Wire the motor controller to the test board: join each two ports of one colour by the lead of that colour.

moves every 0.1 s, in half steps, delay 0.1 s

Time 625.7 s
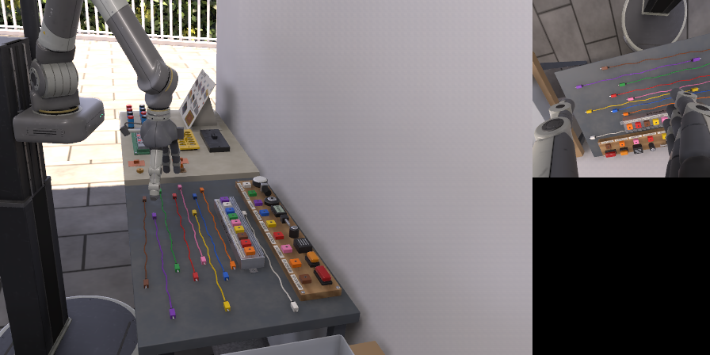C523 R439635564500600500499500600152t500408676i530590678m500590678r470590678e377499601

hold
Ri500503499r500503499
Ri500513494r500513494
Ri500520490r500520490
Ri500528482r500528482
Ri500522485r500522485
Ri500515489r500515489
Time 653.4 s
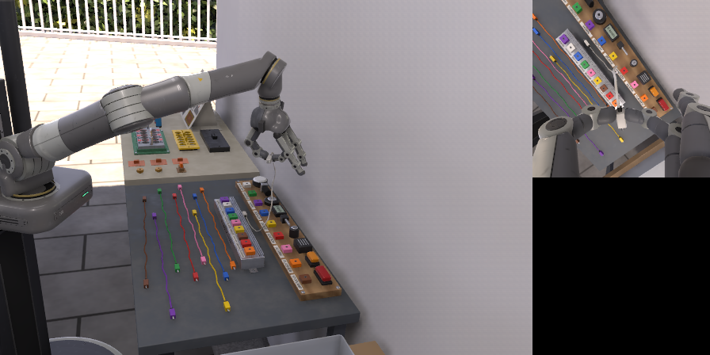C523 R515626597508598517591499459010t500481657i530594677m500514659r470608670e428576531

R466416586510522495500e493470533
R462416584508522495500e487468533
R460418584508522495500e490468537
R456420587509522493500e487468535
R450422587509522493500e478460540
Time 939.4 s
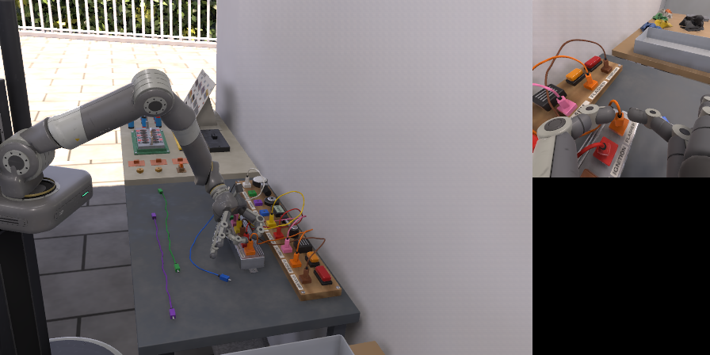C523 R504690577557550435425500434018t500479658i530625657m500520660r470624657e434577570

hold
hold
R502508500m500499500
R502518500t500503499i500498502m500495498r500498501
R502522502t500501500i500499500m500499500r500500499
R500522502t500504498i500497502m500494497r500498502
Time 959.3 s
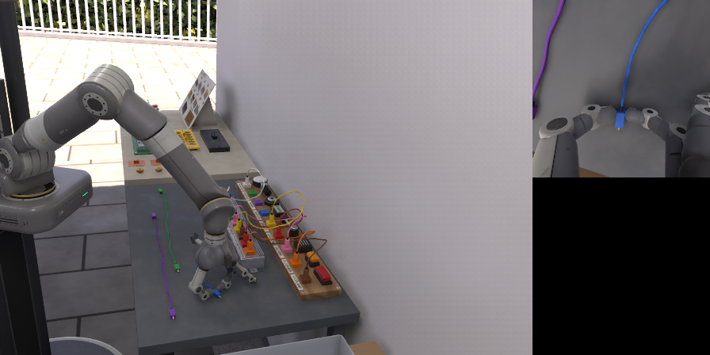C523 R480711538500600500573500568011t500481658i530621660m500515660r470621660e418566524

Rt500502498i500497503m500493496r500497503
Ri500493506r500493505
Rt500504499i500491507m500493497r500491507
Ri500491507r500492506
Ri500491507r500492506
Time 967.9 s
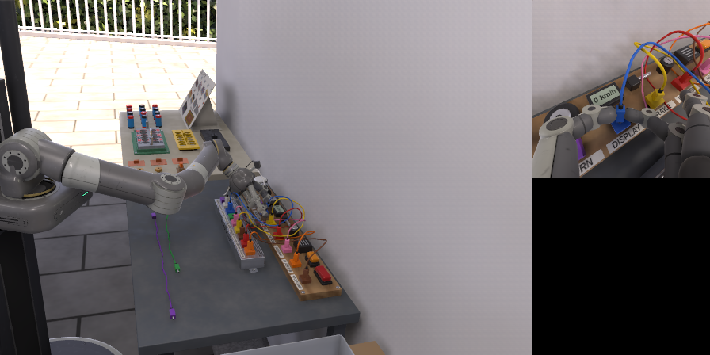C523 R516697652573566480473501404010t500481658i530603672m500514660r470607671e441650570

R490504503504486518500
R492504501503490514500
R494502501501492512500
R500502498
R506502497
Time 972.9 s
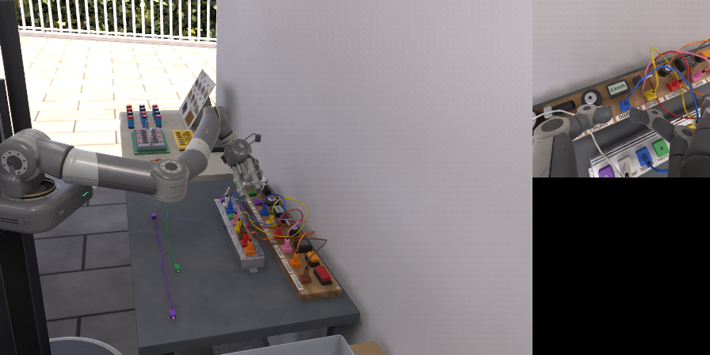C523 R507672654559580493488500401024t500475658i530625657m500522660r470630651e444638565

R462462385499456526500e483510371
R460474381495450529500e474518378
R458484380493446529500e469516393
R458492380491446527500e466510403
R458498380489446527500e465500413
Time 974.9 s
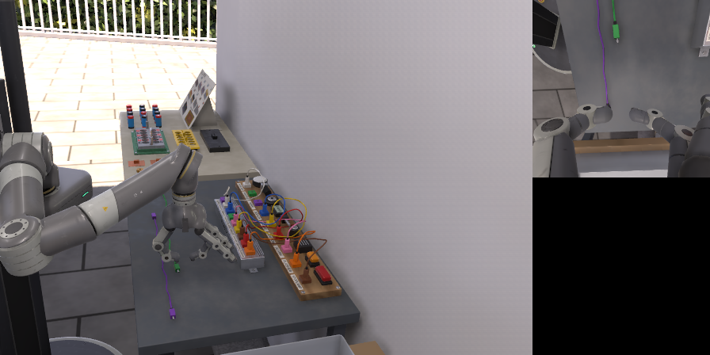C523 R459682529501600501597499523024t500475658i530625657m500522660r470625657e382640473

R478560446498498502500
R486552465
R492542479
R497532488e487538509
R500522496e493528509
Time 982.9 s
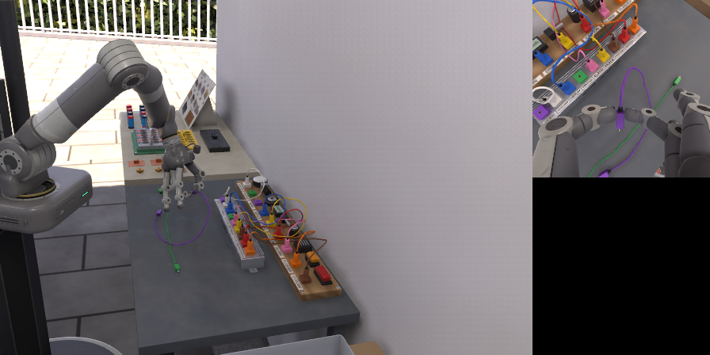C523 R453673621540587473445500416009t500481657i530595677m500514659r470598675e420556556

R525502572486510479500e515530609
R530504577486504477500e524552602
R538508583484502478500e519560607
R549512588481500476500e506562620
R557516591481498472500e496568621
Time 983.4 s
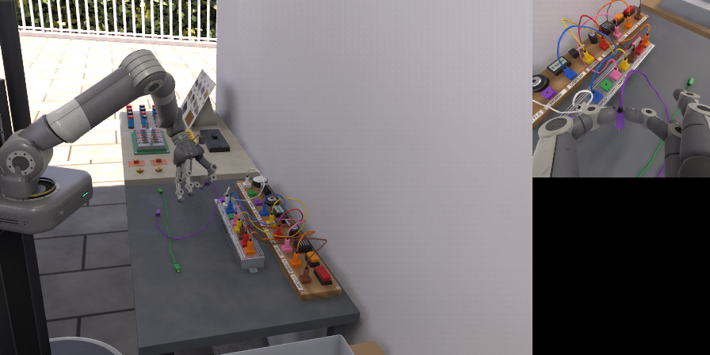C523 R463674642553573457438499422009t500481657i530595677m500514659r470598675e424567586

R563524584481498474500e495580609
R563532570486498481500e497584587
R555538551493498489500e502574556
R541540532497498494500e507560531
R526536516
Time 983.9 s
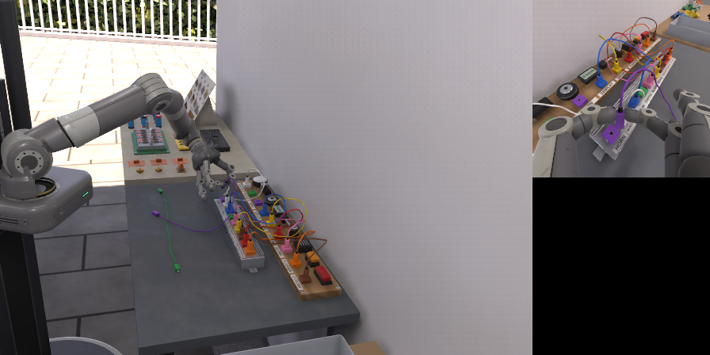C523 R479682661564556448437499422009t500481657i530594677m500514659r470598675e424588613

R513530505
R504516500
R502504498
R502502496
hold
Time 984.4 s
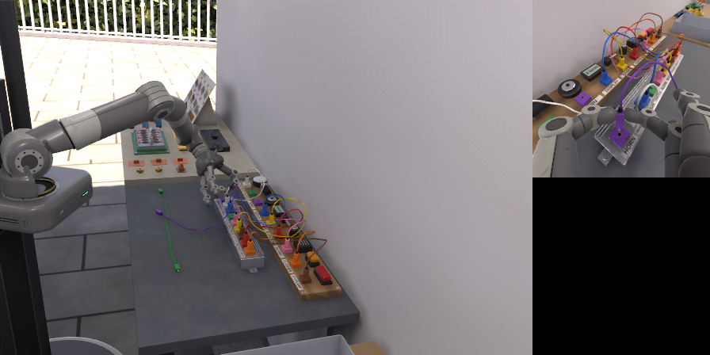C523 R481687663565556449438500421009t500481657i530594677m500514659r470598675e424595616

R500500498
hold
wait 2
R500502500
R498510502500500498500t500503499
R496518504t500503500m500494498
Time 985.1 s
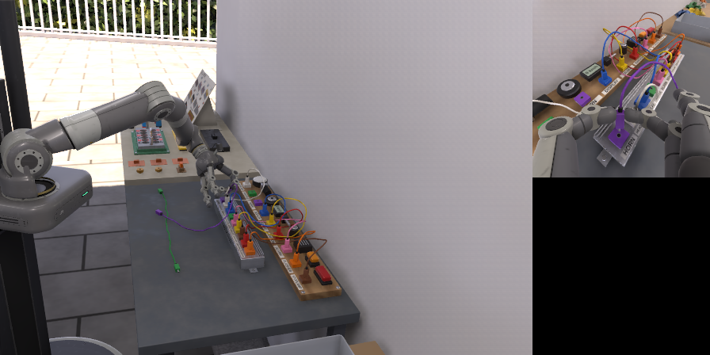C523 R482688662565556449438500421009t500481657i530594677m500514659r470598675e425595616

R494520505t500502500i500501499m500495498
R496516502500498500500i500502499r500501499
R498512500i500504498
R496508500i500505498m500496498r500502498
R492504505i500505498r500503498
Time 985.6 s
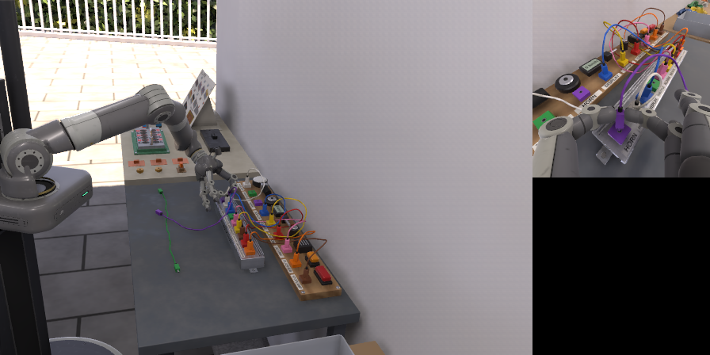C523 R481692663566556449439500421010t500481658i530597675m500514660r470598675e424598617

R491500507t500503499i500504498r500503498
R489500509i500503498r500503498
R489500509i500503498r500503499
R489500507r500503499
R489502507i500502499e498506504
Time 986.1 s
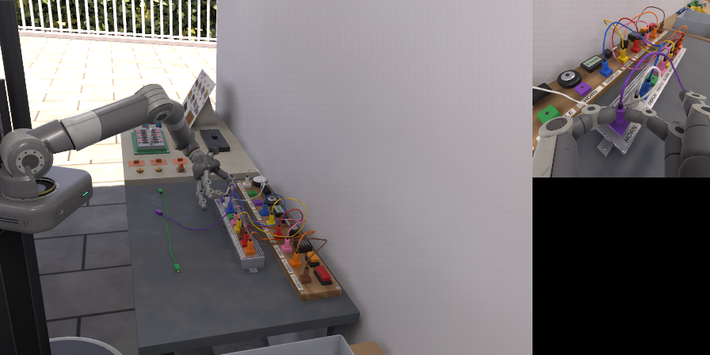C523 R478692665566556449439500421010t500481658i530603672m500514660r470603672e423598619

R491504507
R493504507
R496502502
R502502498
R504500496
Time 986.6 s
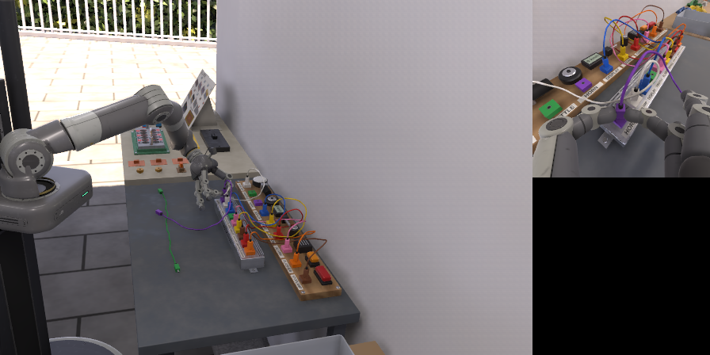C523 R476693667566556449439500421010t500481658i530604672m500514660r470604672e422599620

hold
hold
Rt500505498i500503498m500493497r500502498
Rt500511494i500504498m500482490r500503498
R500504500t500519489i500501499m500472481r500501499
R500506500t500522486i500495502m500467475r500496502
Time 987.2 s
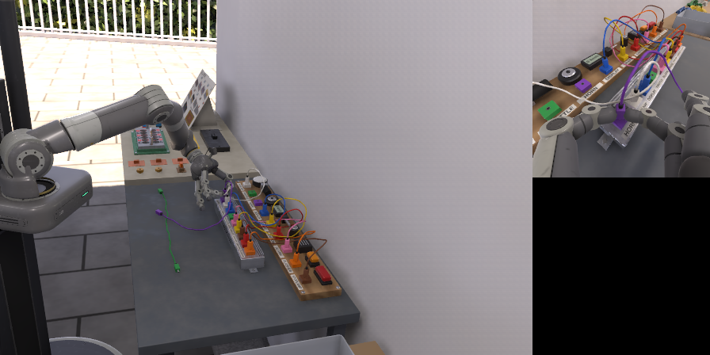C523 R476693666566556449439500421008t500482658i530606671m500513660r470605671e423599620

R498508500i500494504r500493504
R498512500i500492504m500467475r500492504
R498518500i500493503r500493504
R498522502i500496502
R500524500i500497501r500497502
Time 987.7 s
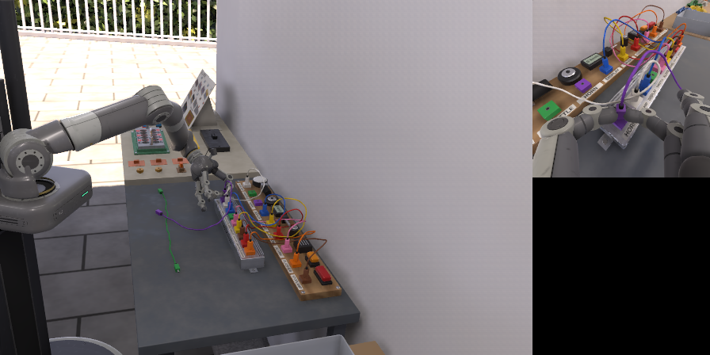C523 R476694666566556449439501421007t500483657i530598675m500513659r470598674e423600621

R500524500
R502522500
hold
hold
R500512500
R498506500
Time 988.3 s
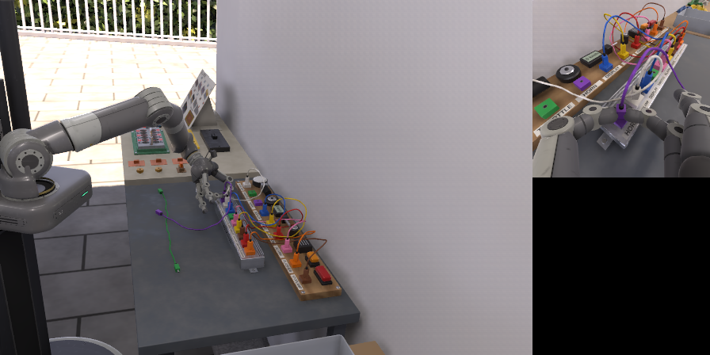C523 R477696666566556449439500421007t500483657i530595676m500514659r470595676e423601621

R498502502
R498496502
hold
hold
Rt500516490m500473482r500499500
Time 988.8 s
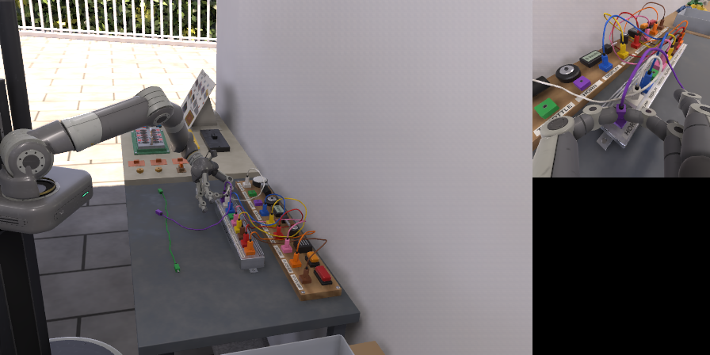C523 R476695667566556449439500421007t500483657i530595676m500513660r470595676e422600621

Rt500506497m500490495r500499500
Rt500499500m500500501r500501500
Rt500498500m500502500r500501500
Rt500497499m500502499
R502500498t500496499m500503499
Rt500493500i500514493m500507499r500514492
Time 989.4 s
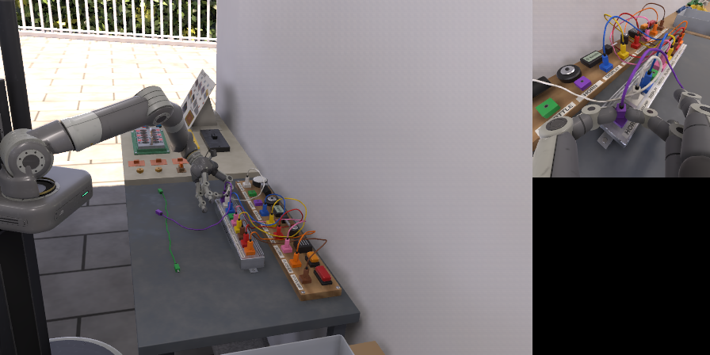C523 R476695667566556449439500421012t500481658i530595676m500516660r470596676e422600621

Rt500495501i500520489m500507500r500521487
Rt500497501i500517490m500505500r500520487
Ri500515489m500501500r500515489
Ri500512491r500511492
hold
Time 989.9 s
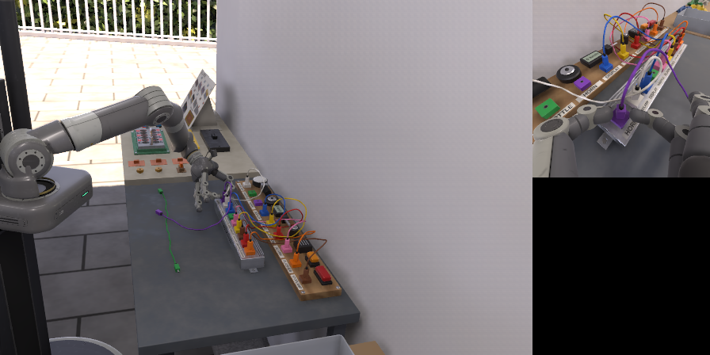C523 R477695667566556449439500421025t500475658i530614665m500523660r470617663e422600621

R498498500i500506496r500504496
R491488507
R479474514r500501499e492488505
R466458521e487478507
R460448524505502506500i500502498
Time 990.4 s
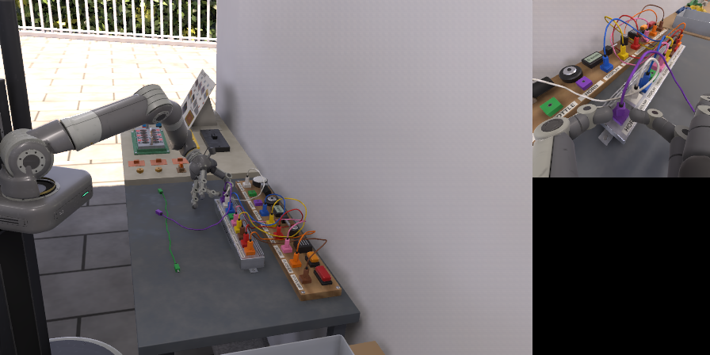C523 R474692668566556450439500421024t500475658i530623658m500523660r470624657e421598621

R456440521514502519500i500502498
R453434509525502532500
R449432491534502543500e530422400
R439436478537502551500i500503497
R430456465539502552500e521424371
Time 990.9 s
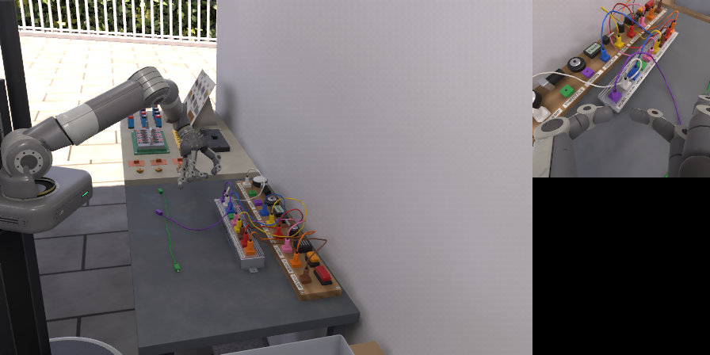C523 R461676672551577461438501421024t500475658i530622659m500522660r470624657e423581609

R421478458541504552500e503422373
R419500458539504550500e504446377
R424514459537502547500e514480382
R421534458526502536500e513494408
R415552452514504521500e506498443
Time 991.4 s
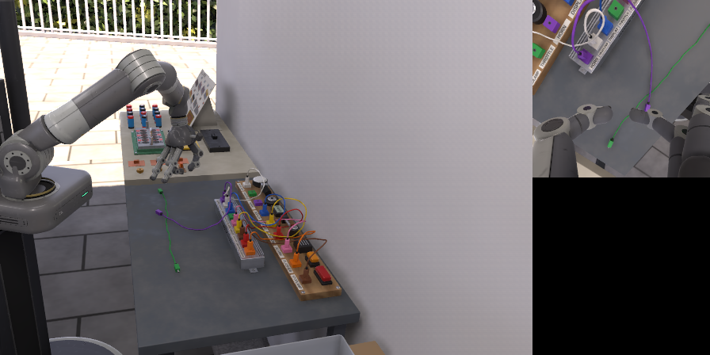C523 R439672662510599494437502423024t500475658i530622659m500522660r470624657e426565576

R419570458505504510500e508506475
R434582464e512518499
R457580476500502502500e515524513
R477566488e518526516
R489548493
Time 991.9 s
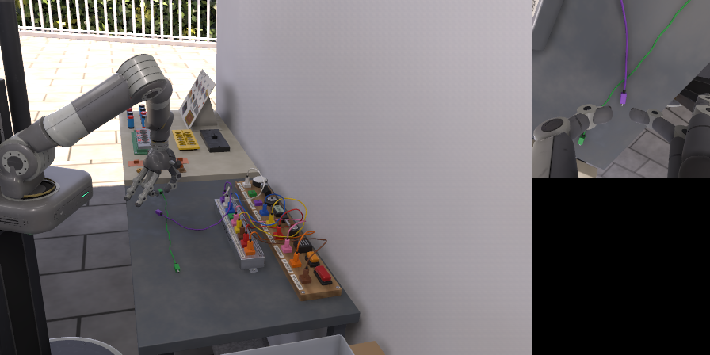C523 R420691652501600500434501425024t500475658i530622659m500522660r470624657e428568570

R496536496
R498520498
hold
hold
hold
hold
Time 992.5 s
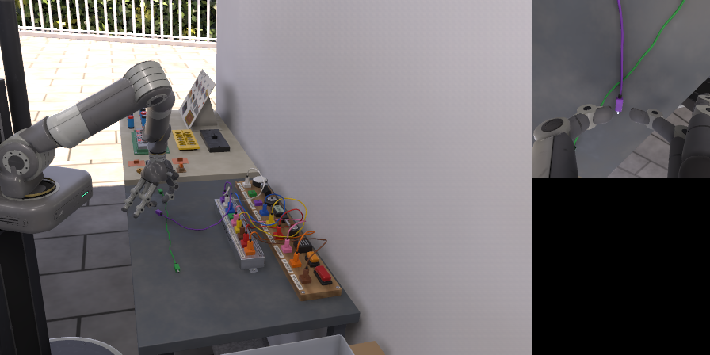C523 R418700651500600500434500425024t500475658i530622659m500522660r470624657e431572573

R500510502500502500500t500501500i500502498
R502522502500506500500t500505498i500500499m500492497r500497503
R502532502500508500500t500503500i500502498m500497500r500501500
R502534500500508500500t500506497i500502498m500491496r500497502
R500528500t500501501i500505495m500501502r500501499
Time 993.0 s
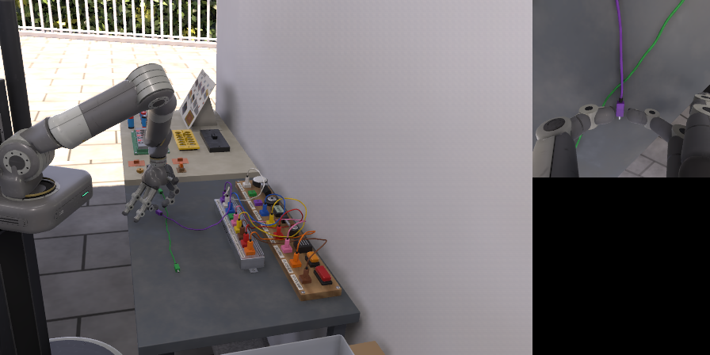C523 R418705652500600500431500428017t500478657i530620661m500518659r470624658e432574575

R500522502502502500500t500504498i500503497m500493497r500499500e510518501
R500518500t500499502i500505496m500504503r500503497
R502514498t500499501r500505496
R500508498r500503497
Ri500504496r500503497
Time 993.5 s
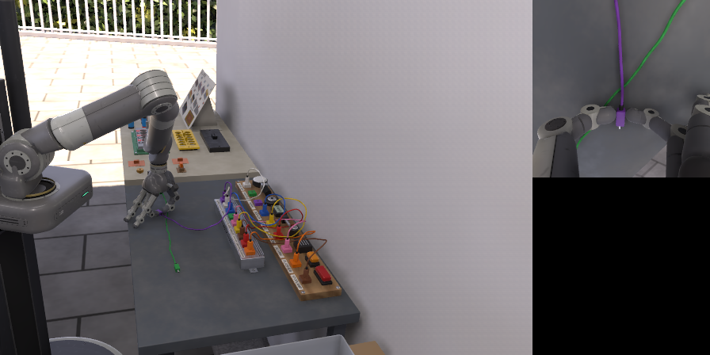C523 R419711652500600500430501429015t500479658i530622660m500518660r470620661e434578577

R496500498t500499500m500501500r500505496
R493500495i500503497
R493500493i500504496r500506494
R493500491i500503497
R496504496i500503497
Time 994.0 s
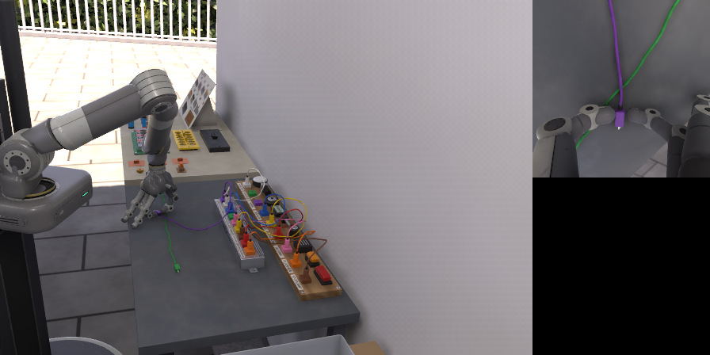C523 R417711651500600501430501429018t500478658i530622660m500520660r470622659e433578577

R502506502r500505496
Rt500499501i500499500
Ri500499500
Ri500501499r500503497
R500504502500500500500i500505496
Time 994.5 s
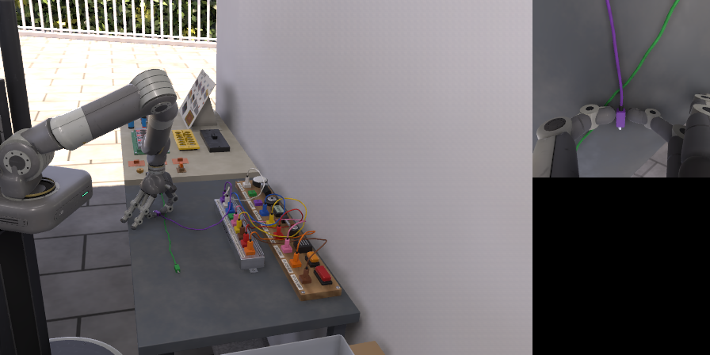C523 R417711650500600500430500429017t500479657i530620661m500519660r470624658e433578577

Ri500505495
R502504500t500503501i500505495m500496500r500502498
Rt500504501i500503497
Rm500496500
Rt500504500m500496500
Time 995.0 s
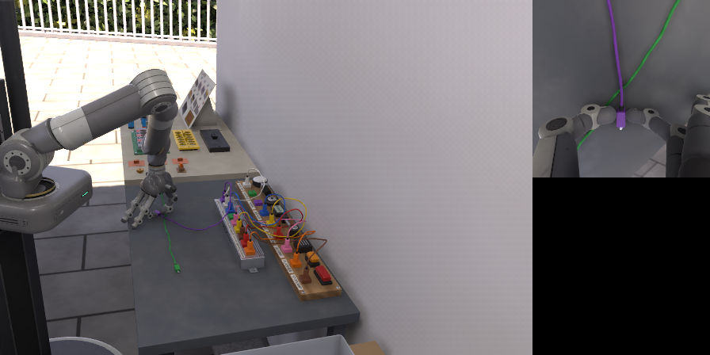C523 R417711651500600500430501429013t500481658i530622660m500517660r470622660e433578577

Rt500500499m500499500
Rt500502499i500501499m500496498r500501499
Rt500504498i500497502m500493497r500497503
Ri500493506m500492496r500493506
Ri500491507m500493497r500491507
